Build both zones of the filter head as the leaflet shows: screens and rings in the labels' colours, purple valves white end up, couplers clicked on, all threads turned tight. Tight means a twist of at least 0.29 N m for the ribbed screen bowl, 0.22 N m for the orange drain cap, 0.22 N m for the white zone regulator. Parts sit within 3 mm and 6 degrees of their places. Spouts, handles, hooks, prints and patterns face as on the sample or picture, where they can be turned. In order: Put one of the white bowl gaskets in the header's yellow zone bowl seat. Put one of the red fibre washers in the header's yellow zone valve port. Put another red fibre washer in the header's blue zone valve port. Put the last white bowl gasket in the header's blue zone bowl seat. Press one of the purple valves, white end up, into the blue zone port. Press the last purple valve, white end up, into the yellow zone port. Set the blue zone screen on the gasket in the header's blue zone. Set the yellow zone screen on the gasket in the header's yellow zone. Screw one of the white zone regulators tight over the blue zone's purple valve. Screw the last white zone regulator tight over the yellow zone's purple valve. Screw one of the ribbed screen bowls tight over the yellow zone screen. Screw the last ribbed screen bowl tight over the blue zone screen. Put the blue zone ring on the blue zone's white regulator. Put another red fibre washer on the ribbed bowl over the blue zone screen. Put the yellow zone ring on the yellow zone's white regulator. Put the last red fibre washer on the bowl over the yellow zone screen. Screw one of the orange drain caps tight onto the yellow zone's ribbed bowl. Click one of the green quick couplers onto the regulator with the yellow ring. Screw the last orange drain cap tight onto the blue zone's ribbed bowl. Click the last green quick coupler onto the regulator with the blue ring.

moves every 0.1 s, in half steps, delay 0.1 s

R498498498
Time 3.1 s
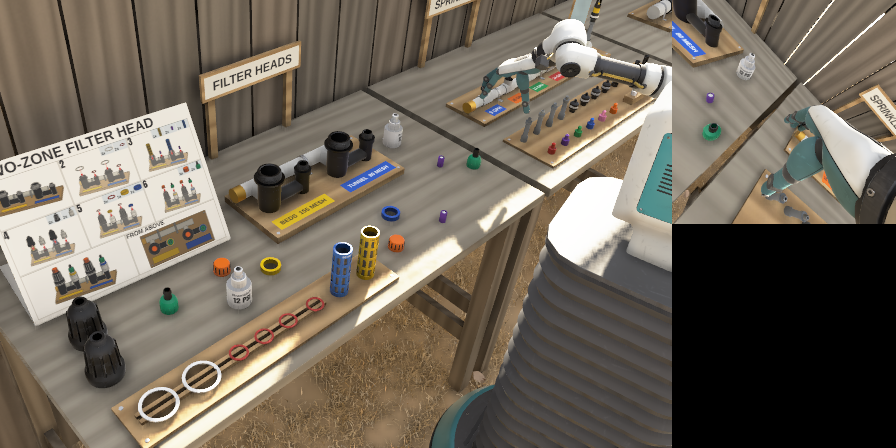C540 R623714629500600500417500556096t515488623i521606624m504606625r487607622l472604602e720679591

hold
Ri501500500r500489501l500498501
Ri502500500m501500500r500458494l502476507
Rm502500500r502436467l506446496
Rm502500500r503448447l507438468
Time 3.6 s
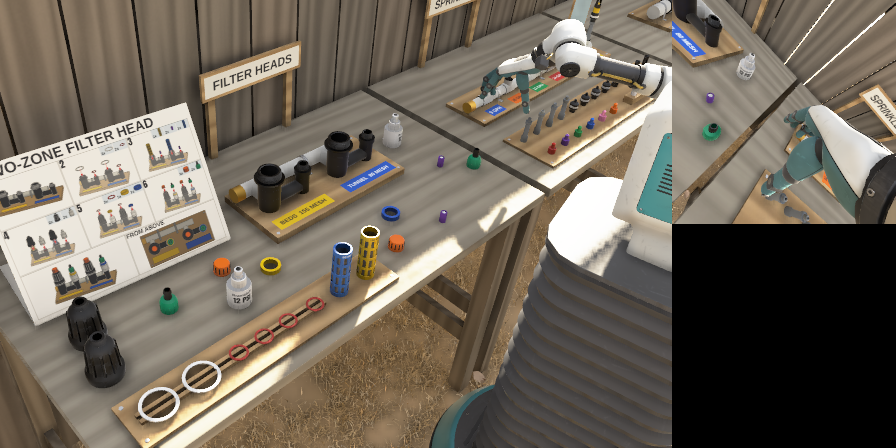C540 R623714629500600500417500556096t515488623i523605624m505606625r488564614l474578609e719680591

Ri501500500r502476456l504462454
Rl502488462
Rl500500484
Rt500501500i500499500m500499500r500501495l501500494
R500512498500506500500t500512501i500492501m500488500
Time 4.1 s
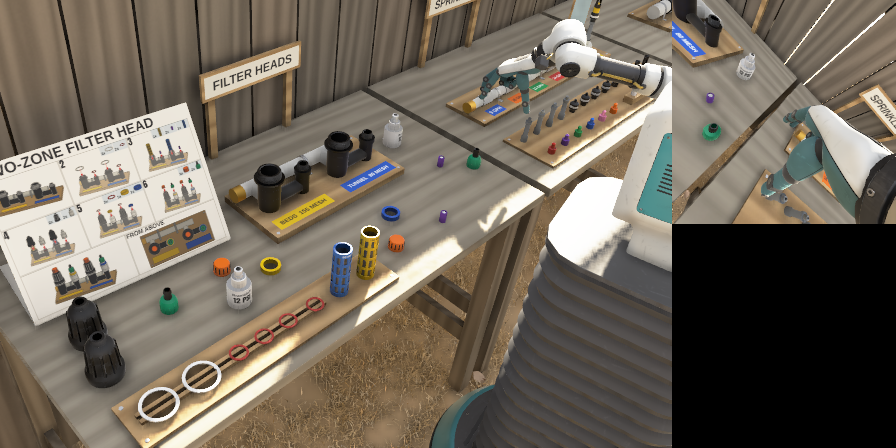C540 R623714629500600500417500556096t515488623i524605624m506606625r490540570l478538561e719680591

R500538498500516500500i500492501
R497554497500522500500t500507501i500493501m500495500
R495554497502522500500i500499500m501500500
R498538498502516500500t500510501i500494501m500495500r500500498l500501499
R500516498t500501500i500499500m500499500r500500499l500501500
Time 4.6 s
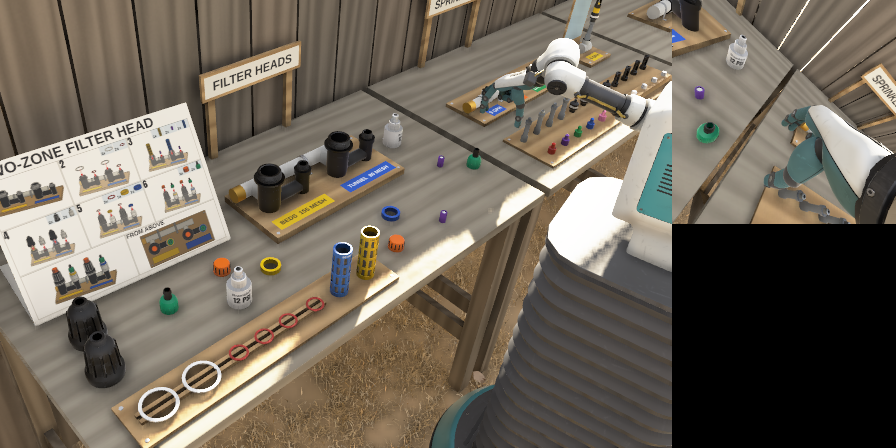C540 R623725629500600500427500568084t515498625i524597626m506597625r490540566l479539559e712698581

Rt500513501i500494501m500494500r500500499l500500499
R500498498500502500500t500496499i500501499m500501500r500500501l500500501
hold
Ri500502499
R499490496
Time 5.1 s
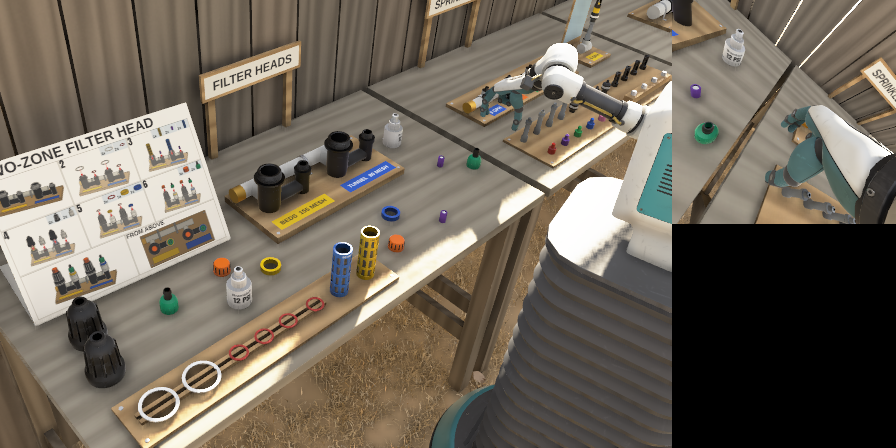C540 R623727629500600500428500570078t515501624i524594625m506594625r490540566l478539559e711701579

R499480496e500484502
R500466498e497472497
R498452498e495462495
R500444498e498454498
R500444498e500452500
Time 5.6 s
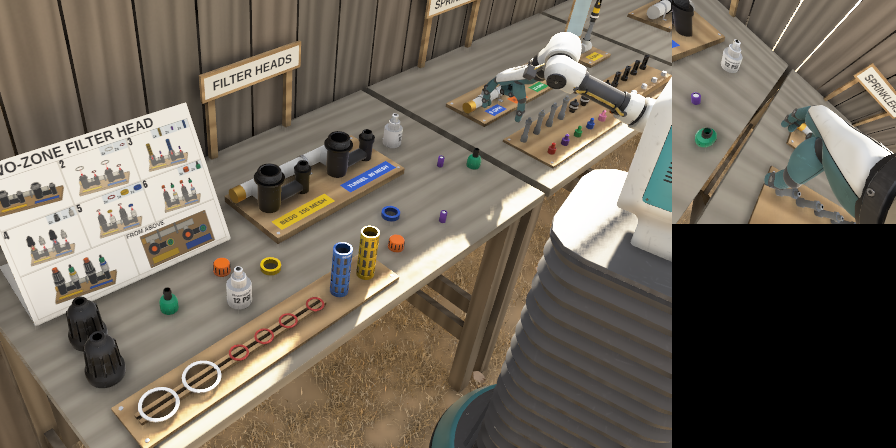C540 R623719629500600500428500570080t515500624i524594625m506594625r490540566l478539559e710697578

R500452498e499456496
R500456498e497460495
R500458498e499460496
R498458498e499460496
R497458497e499460496
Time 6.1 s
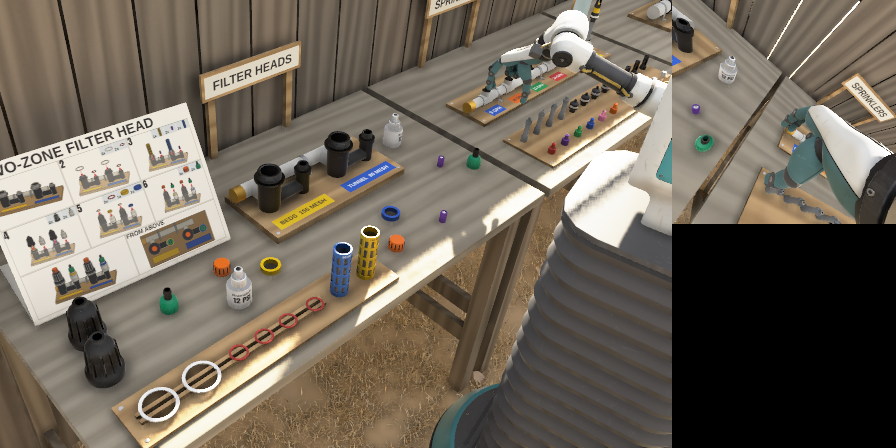C540 R623706629500600500428500570080t515500624i524594625m506594625r490540566l478539559e709685578

R500456498e500458498
R500458498e502458498
R500462498e502460498
R500466498e501462496
R500478498e501470494
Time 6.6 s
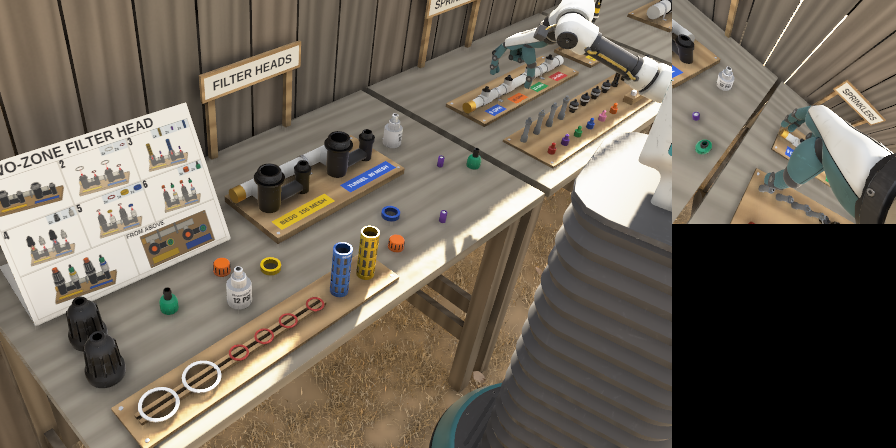C540 R623695629500600500428500570080t515500624i524594625m506594625r490540566l478539559e708675576

R497490497
hold
hold
hold
hold
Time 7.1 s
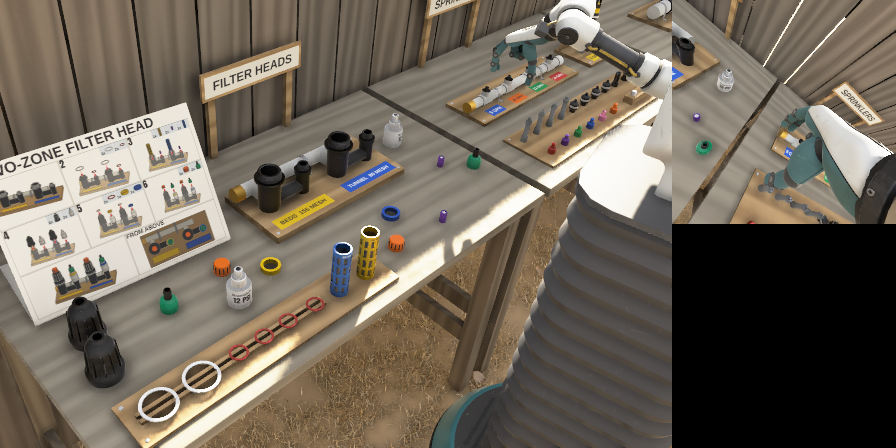C540 R623694629500600500428500570080t515500624i524594625m506594625r490540566l478539559e707672575

hold
B501504501
B503509503
B506515506
B508521508
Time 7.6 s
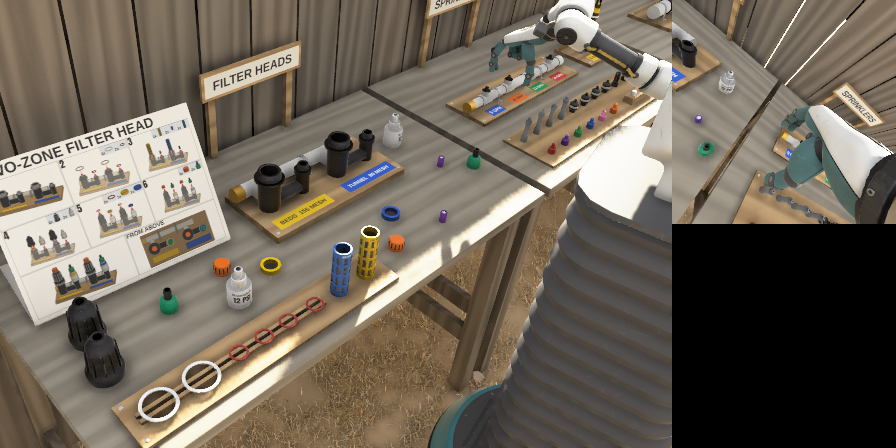C540 R621694627499600500428500569080t515500624i524594625m506594625r490540566l478539559e705672574

R493496497 B509527510
B511531512
B513536514
B514541515
B516547517
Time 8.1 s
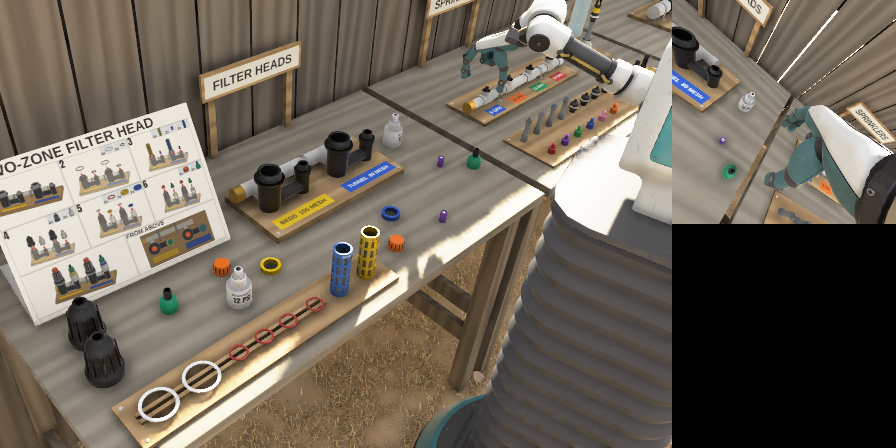C540 R601694615499600500425500566080t515500624i524594625m506594625r490540566l478539559e689672567

B517550519
B518554521
B520558522
B521561523
B521564524
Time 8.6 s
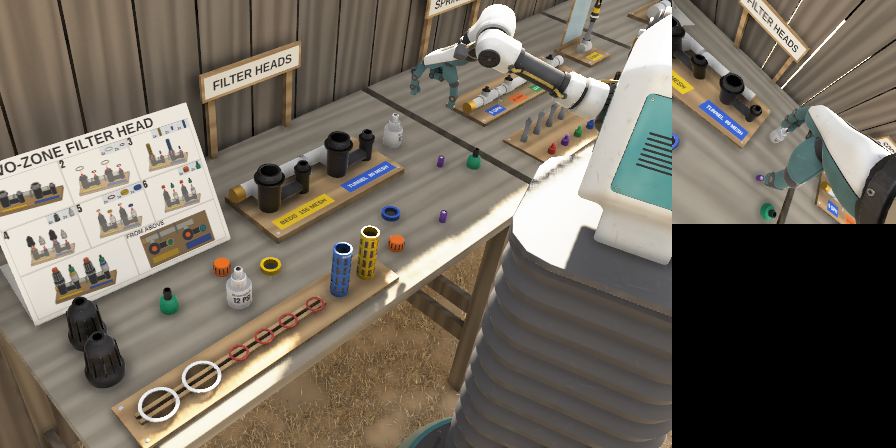C540 R563694588500600500420500559080t515500624i524594625m506594625r490540566l478539559e653672546

B522566525
B523568525
B523569526
B523571526
B524571526
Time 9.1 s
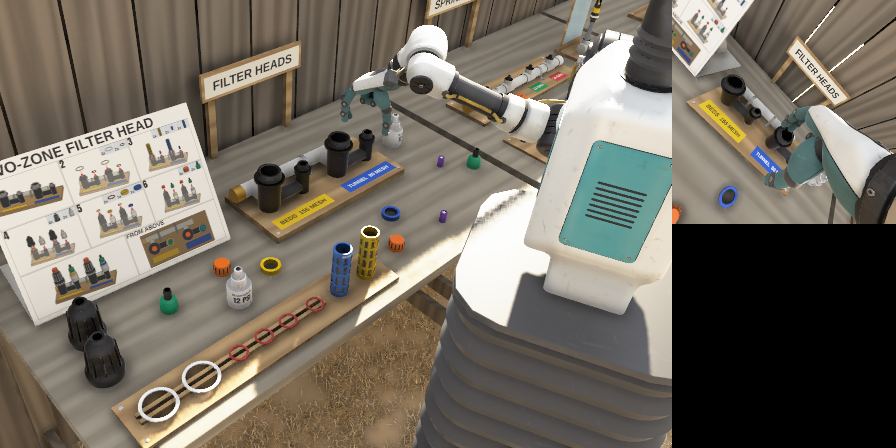C540 R527694558500600500415500552080t515500624i524594625m506594625r490540566l478539559e625672526

B524570526
B523569527
B522568526
B522567525
B522565524
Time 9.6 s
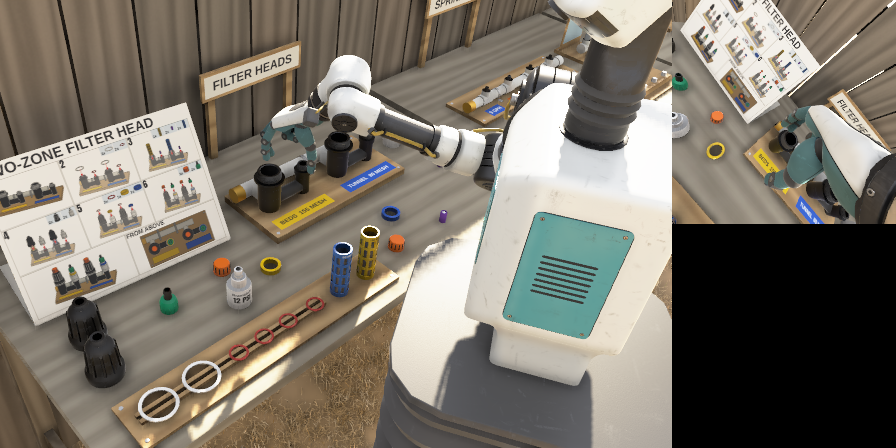C540 R490694520500600500410500544080t515500624i524594625m506594625r490540566l478539559e590672498

B521563524
B520560523
B519557522
B519554520
B517550518
